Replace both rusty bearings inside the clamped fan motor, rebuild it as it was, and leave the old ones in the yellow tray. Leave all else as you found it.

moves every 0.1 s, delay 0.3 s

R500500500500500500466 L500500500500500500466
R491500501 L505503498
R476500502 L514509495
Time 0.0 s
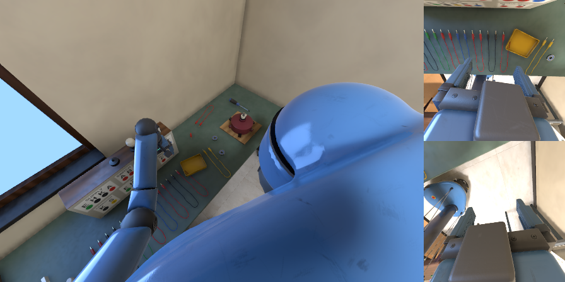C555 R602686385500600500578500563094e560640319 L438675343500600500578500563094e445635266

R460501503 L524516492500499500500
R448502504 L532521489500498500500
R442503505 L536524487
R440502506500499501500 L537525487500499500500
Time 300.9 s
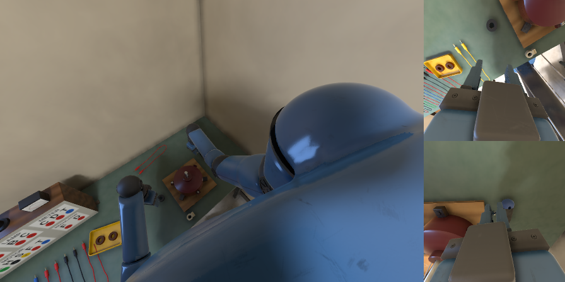C555 R473727383500600500562500579014e510643317 L429693295500600500599500488052e447654219

R516500504501476500500
R516500504500476500500
R515500505500477500500
R515500505500477500500
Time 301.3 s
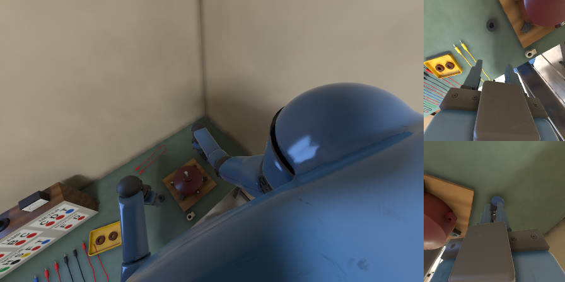C555 R480727385499600500529500596014e514644316 L429693295500600500599500488052e447654219

R516500505500476499500
R516499505501476499500
R515499504501476500500
R515500504500476500500
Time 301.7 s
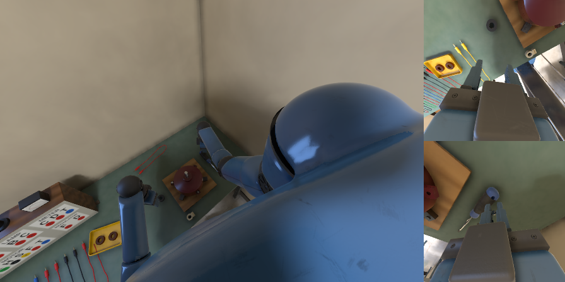C555 R487728387499600500494500600014e516644317 L429693295500600500599500488052e447654219

R515500504500476500500
R516500504500476500500
R516502504500477500500
R515504504500478500500
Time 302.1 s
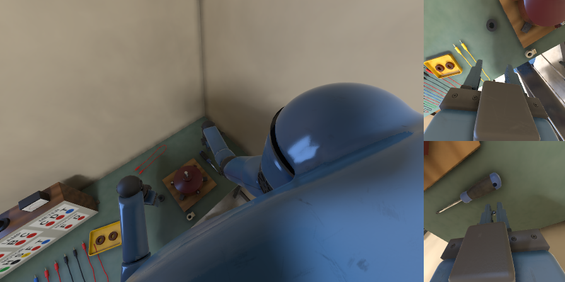C555 R494727389500600500458500591014e519645317 L429693295500600500599500488052e447654219

R512507503500480500500
R510511503501483500500
R509515503501486500500
R508518502500487500500
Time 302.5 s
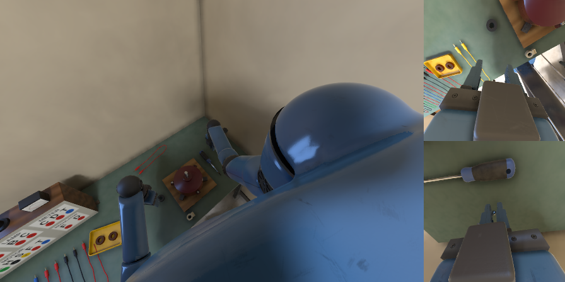C555 R500729391500600500430500571014e521644318 L429693295500600500599500488052e447654219

R506515501500491500500
R503511501500495500500
R501508500
R500506500
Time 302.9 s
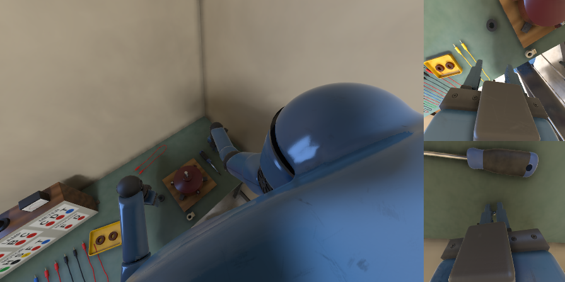C555 R504736392499600500416500554014e522643322 L429693295500600500599500488052e447654219

R500503500
hold
hold
hold
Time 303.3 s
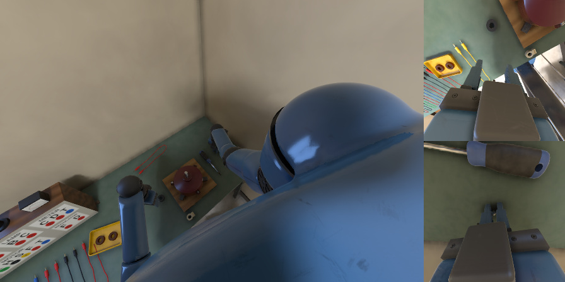C555 R505739392499600499415500552014e521641325 L429693295500600500599500488052e447654219

R500501499500500500510
hold
hold
hold
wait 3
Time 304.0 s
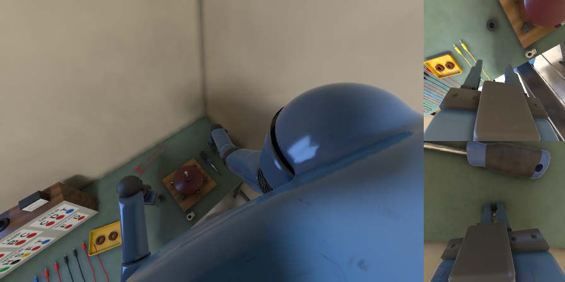C555 R505739392500600500415500552017e521641325 L429693295500600500599500488052e447654220

R501497499
R501492499
R500488500
R500488501
R500493500
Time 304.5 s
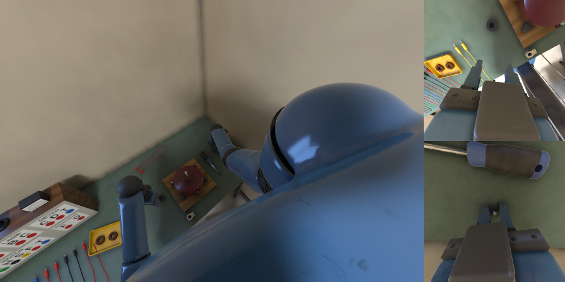C555 R505739392500600500415500552024e522641324 L429693295500600500599500488052e447654219

hold
hold
hold
R500498500501509500500
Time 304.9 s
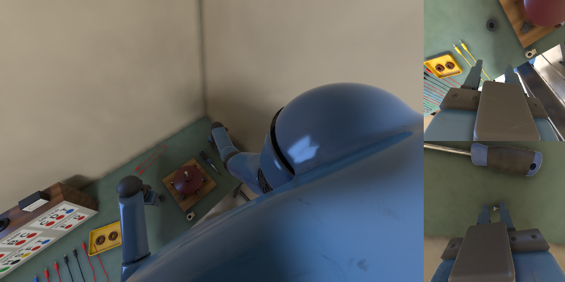C555 R505734392500600500415500552024e522643322 L429693295500600500599500488052e447654219

R501496500501518500500
R501496499500523501500
R501496499500525502500
R501496499501527502500
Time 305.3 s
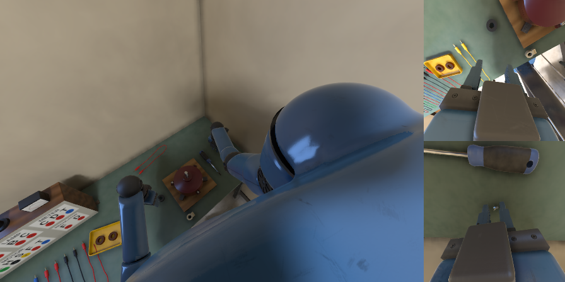C555 R505734392500600501420499560024e522643321 L429693294500600500599500488052e447654219

R501496500501530502500
R501495500501532503500
R501495500501534505500
R501495500501536506500
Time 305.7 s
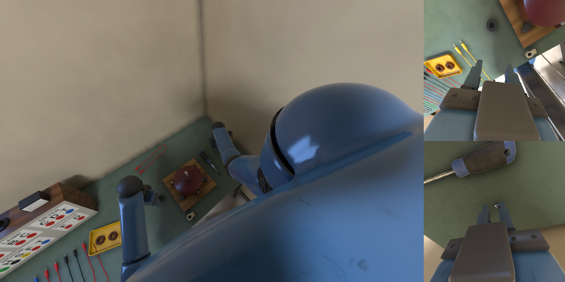C555 R505732392497600502449497586024e523645318 L429693295500600500599500488052e447654219

R501495500501537506500
R500496500500538507500
R500496500500539508500
R500496500499540510500
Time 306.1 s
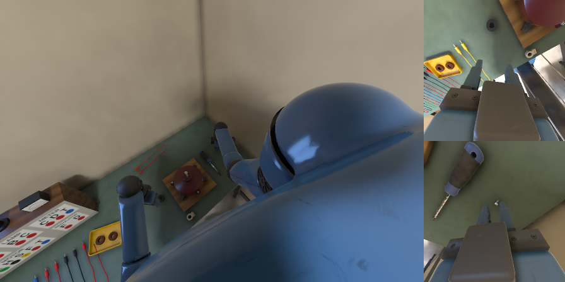C555 R506730392492599506500494600024e525647314 L429693295500600500599500488052e447654219

R501496500499541511500
R501497501498542512500
R500497501497542513500
R500498501496542515500
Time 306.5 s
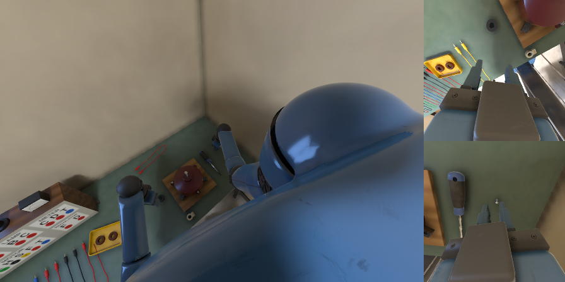C555 R506728392484598513557498582024e527649309 L429693295500600500599500488052e447654219

R500499500496539515500
R500499500498525510500
R500499500
hold
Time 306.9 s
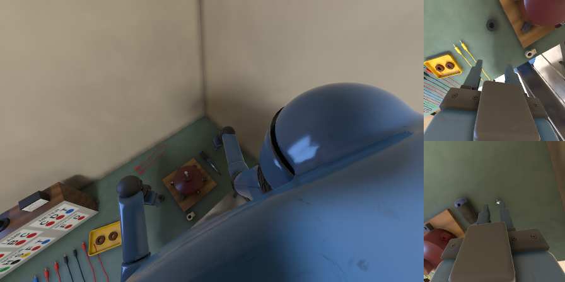C555 R506728392475595521593518532024e530651304 L429693295500600500599500488052e447654219

hold
R500500500497517508500
R500500501494534516500
R501501501492539520500
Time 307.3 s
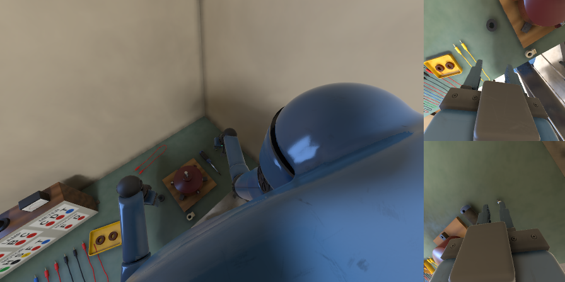C555 R506727392473593524596523518024e530652302 L429693295500600500599500488052e447654219

R501501500492539521500
R500502500491538522500
R500502501491536523500
R500503500490534523500
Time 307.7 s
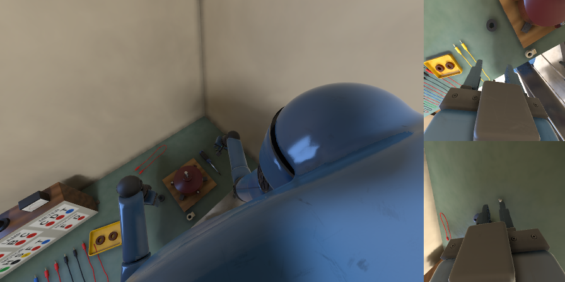C555 R506728393464588530585544470024e532652299 L429693295500600500599500488052e447654219

R500503500489532524500
R500503501489530525500
R501503500488528525500
R501503500488526524500
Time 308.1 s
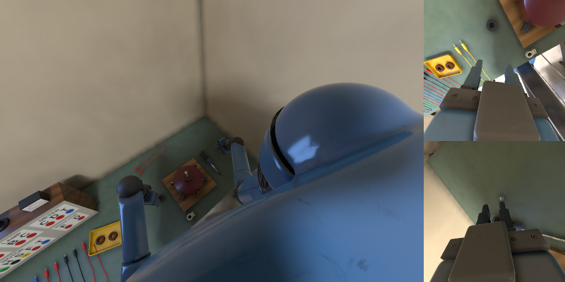C555 R506729393454579540538558428024e533653295 L429693295500600500599500488052e447654219

R500503501488524523500
R500504500488522523500
R501503501489520522500
R500503500489517521500
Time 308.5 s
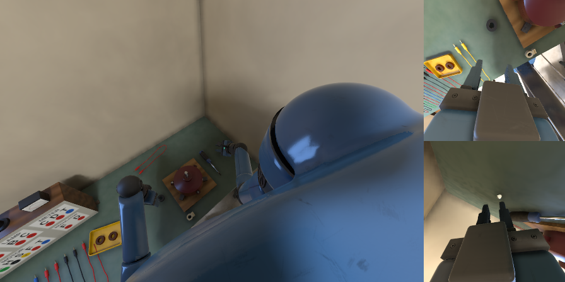C555 R506730393445568548483547413024e534653294 L429693295500600500599500488052e447654219

R500502500490515520500
R501502500491513518500
R501502501492511516500
R500501500495506509500
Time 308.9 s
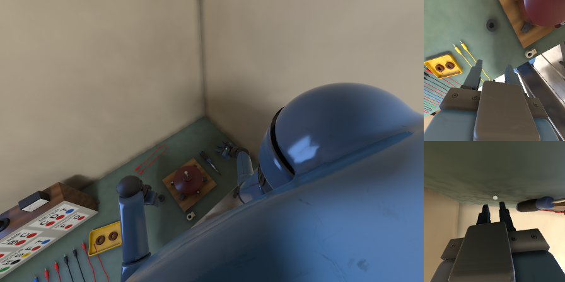C555 R506732393438558553447519418024e535653296 L429693295500600500599500488052e447654219

R500500500498502503500
hold
hold
R498502500
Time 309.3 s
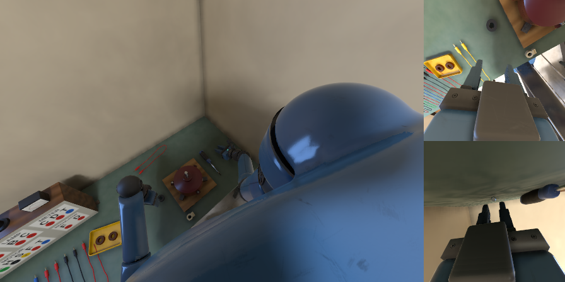C555 R506733393435552556434500425024e536652298 L429693295500600500599500488052e447654219

R497505502
R497506503
R497506502
R498505501
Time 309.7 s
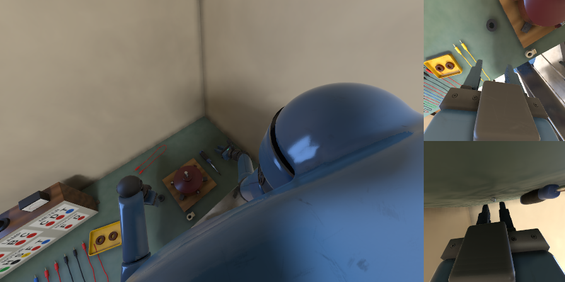C555 R506733394435551556434500425024e536652299 L429693295500600500599500488052e447654220

R499503500
R500502500
R500502500
hold
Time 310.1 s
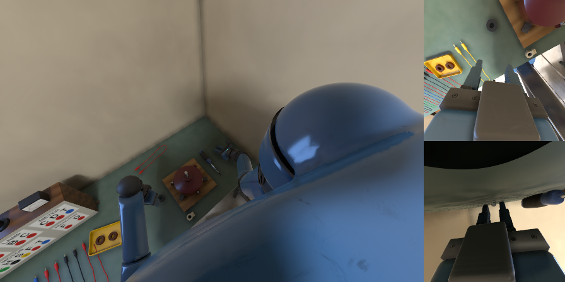C555 R505736395435551556434500425024e536651303 L429693294500600500599500488052e447654219

R500501500
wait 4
R500501500500501500496
hold
hold
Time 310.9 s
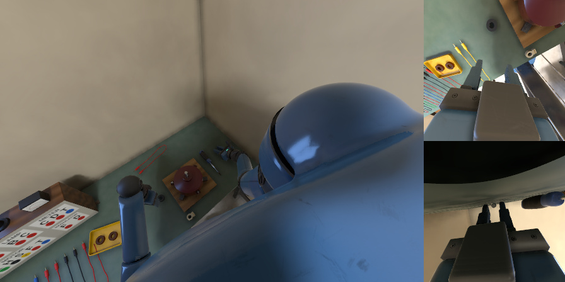C555 R505736395435551556434500425024e536651304 L429693295500600500599500488052e447654220

hold
R499501499499500500496
hold
R499501499500499500496
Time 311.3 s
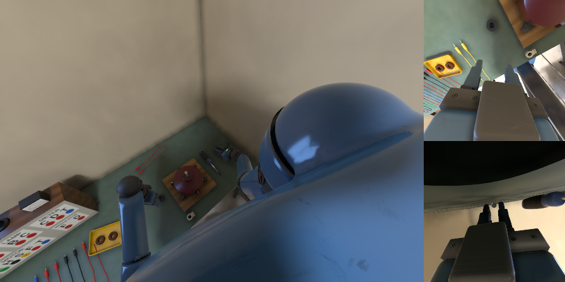C555 R505736395436551557434500425020e536651304 L429693295500600500599500488052e447654220

hold
R499501499499500500497
R499500499499500500500
R499501499500500500497
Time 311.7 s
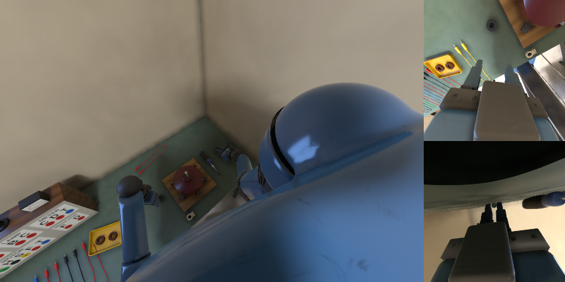C555 R505736395436551557434500425013e536651304 L429693295500600500599500488052e447654219

R500501499500500500500
hold
hold
R500496500
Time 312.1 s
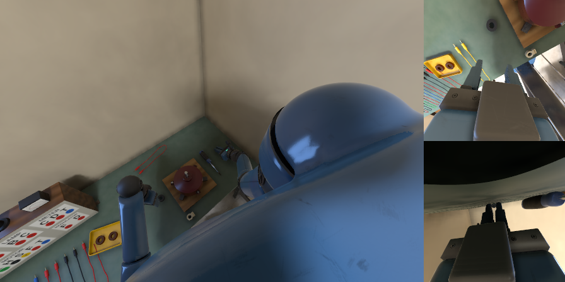C555 R505736395436551557434500425010e536651304 L429693295500600500599500488052e447654220

R500492500
R500490500
R499490499
R499490499
R500491500
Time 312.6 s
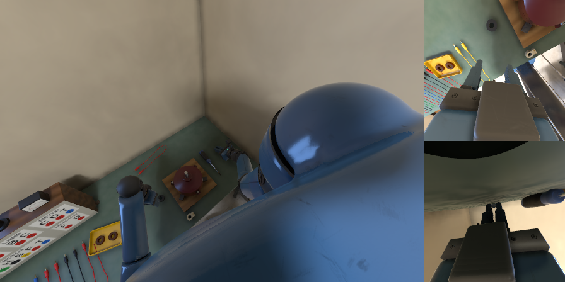C555 R505735395436551557434500425010e536652301 L429693294500600500599500488052e447654219

R500494501
R500498500
hold
hold
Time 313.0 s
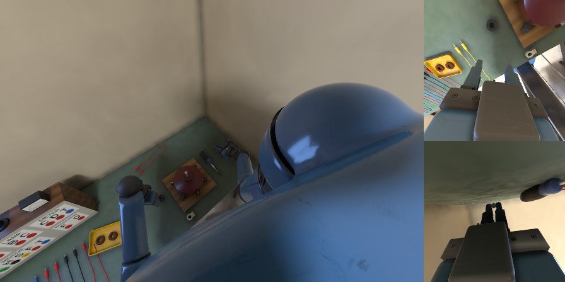C555 R505730395436552557434500425010e535653297 L429693295500600500599500488052e447654220

R500499500504497496500
R500498500507493492500
R500497499508491489500
R501495500509490487500
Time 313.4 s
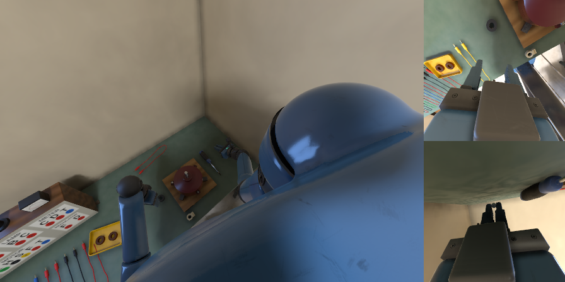C555 R505730395436552557434501425010e535653297 L429693295500600500599500488052e447654219

R501494500510489485500
R501492499510487483500
R500492498510485481500
R500491499510484481500
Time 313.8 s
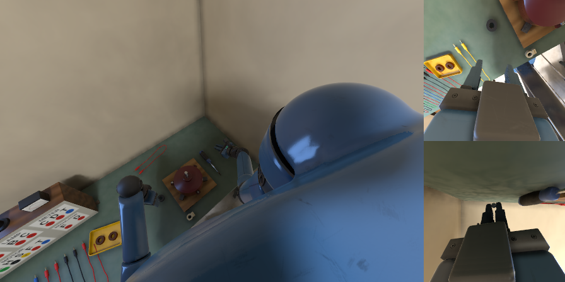C555 R505728395437555555447522418010e535653295 L429693295500600500599500488052e447654219

R501491500510482480500
R501491499510481478500
R501490499510479478500
R501490498510477478500
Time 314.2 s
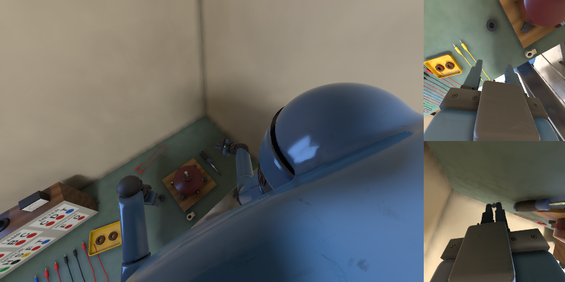C555 R505725394442564550477546414010e534654292 L429693295500600500599500488052e447654219

R502491498509475477500
R501492498508473477500
R499492497508472478500
R498493495507470478500
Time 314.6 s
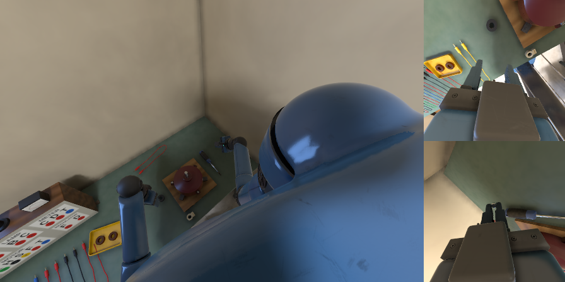C555 R506721393451575543524560423010e533654291 L429693295500600500599500488052e447654219

R496494494506468478500
R495495493506467479500
R493498491505466480500
R492499490503465481500
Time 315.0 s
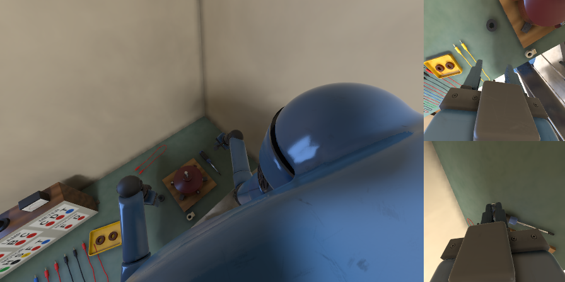C555 R505717392462586533572550452010e532654293 L429693295500600500599500488052e447654219

R491500489502464483500
R489500489502463484500
R488501487501462485500
R487500486500462486500
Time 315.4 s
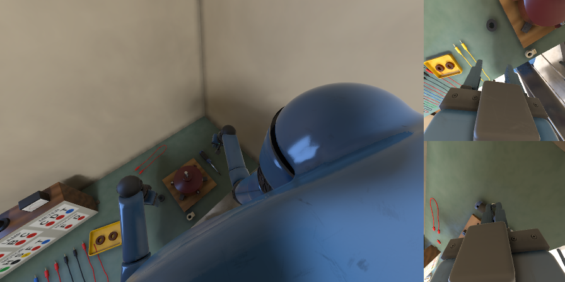C555 R502717388474594522597526501010e530653296 L429693295500600500599500488052e447654219

R487500486499462488500
R486500487498462490500
R485500486497462492500
R485500485497462493500
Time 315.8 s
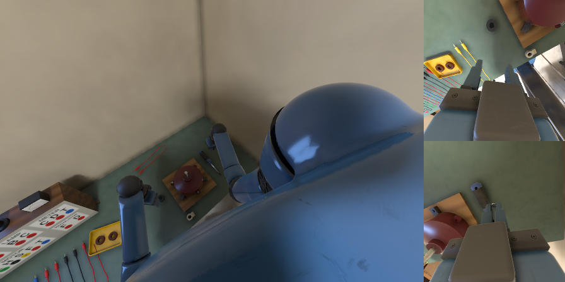C555 R497717382486598512583505555010e527652298 L429693295500600500599500488052e447654219

R485500486496462495500
R485500486495463497500
R485500486496464499500
R485499486496465501500
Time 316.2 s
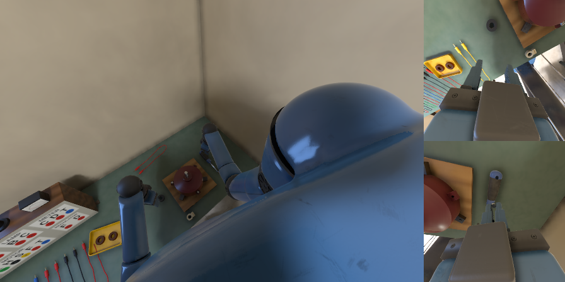C555 R491717376494600502540500592010e524652300 L429693295500600500599500488052e447654219

R485499487496466502500
R486499488497467503500
R486500488497469505500
R487501489497471505500
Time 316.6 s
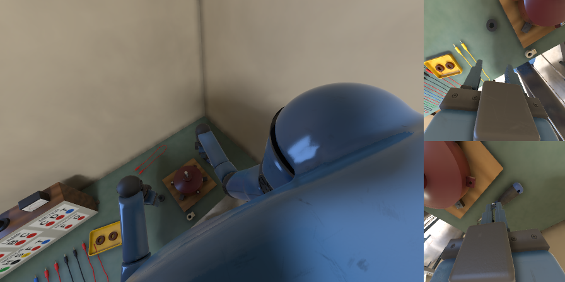C555 R484717370497600493486506599010e521651302 L429693295500600500599500488052e447654219

R489502490498472505500
R490503491498473505500
R492505492498475505500
R493506494499477505500
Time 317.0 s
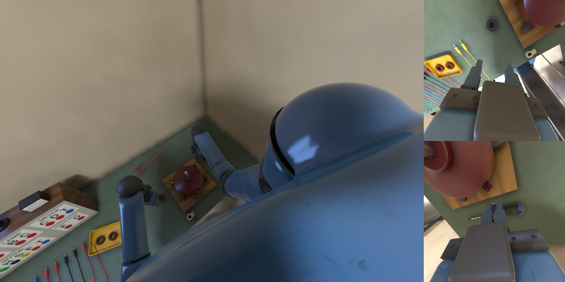C555 R478717365495599487443508582010e519650303 L429693295500600500599500488052e447654219

R496507496499479505500
R498507498499481505500
R499505499500484504500
R499503499500486503500
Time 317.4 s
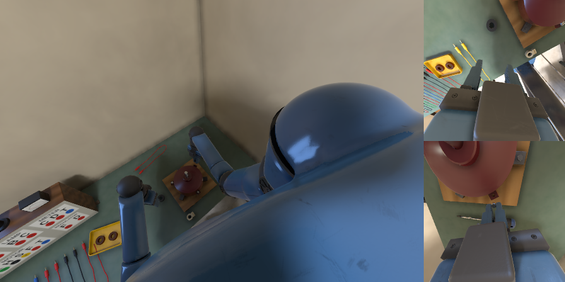C555 R475720362494598482416505555010e518650303 L429693295500600500599500488052e447654219

R499501497500492502500
R499500495
R499500494
R498500495
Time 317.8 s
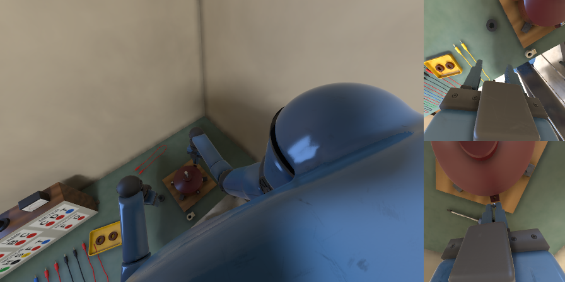C555 R474722361493598480406500534010e517649305 L429693295500600500599500488052e447654219

R499499497
hold
hold
hold
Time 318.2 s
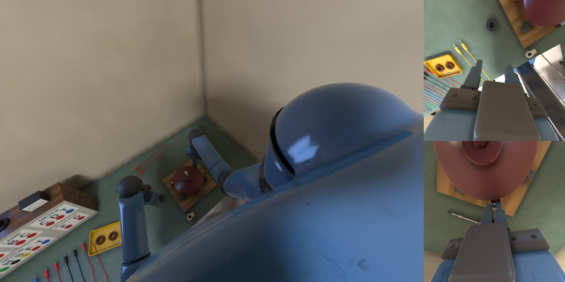C555 R474722359493598480406500534010e518650303 L429693295500600500599500488052e447654219

R498503501
R497505502
R498505502
R499504500
R500504500
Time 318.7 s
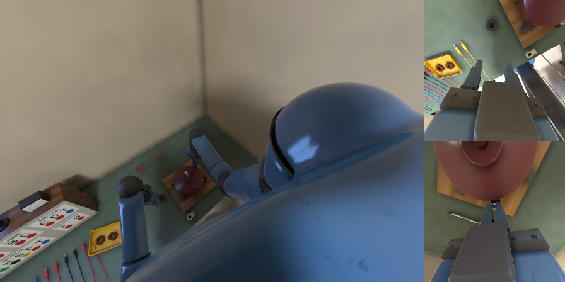C555 R473722359493598480406500534010e518650303 L429693295500600500599500488052e447654219

R500504500
hold
hold
hold
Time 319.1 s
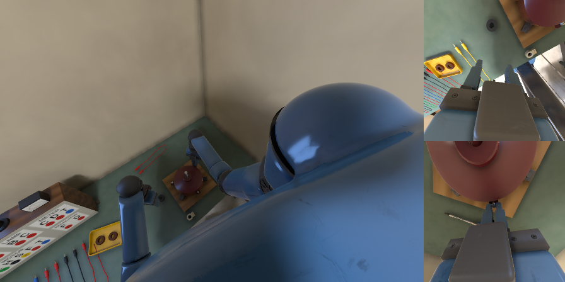C555 R473724359493598480406500534010e517649304 L429693295500600500599500488052e447654219

hold
R501500499
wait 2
R500501500
hold
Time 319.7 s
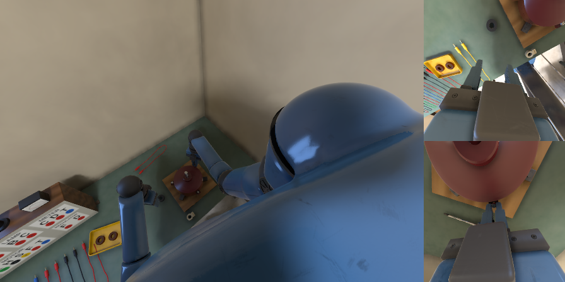C555 R473725359493598480406500534010e517649304 L429693295500600500599500488052e447654219

R500501500
R500501500
hold
hold
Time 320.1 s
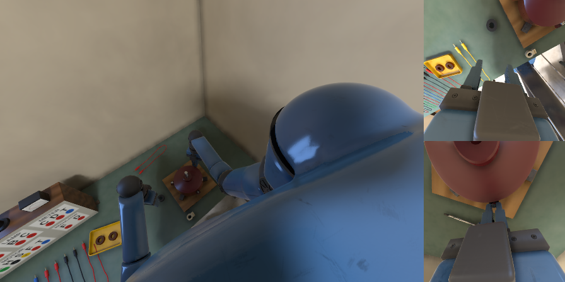C555 R473725359493598480406500534010e517649304 L429693295500600500599500488052e447654219

hold
R500500500
R500501500
R500501500
R500501500
hold
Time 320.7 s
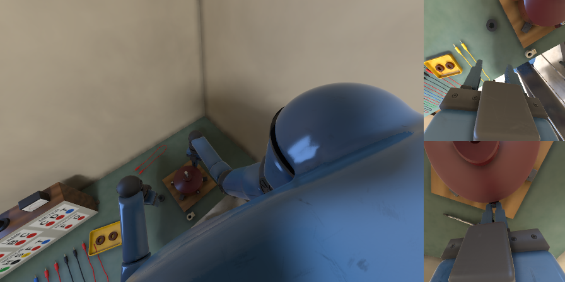C555 R473726359493598480406500534010e517649304 L429693295500600500599500488052e447654219

R500501500
hold
hold
hold
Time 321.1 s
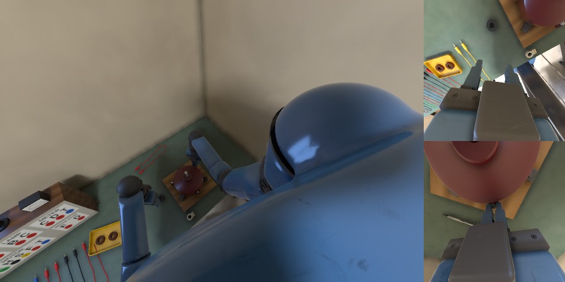C555 R473726359493598480406500534010e517649305 L429693295500600500599500488052e447654219

R501501500500499500514
hold
hold
hold
hold
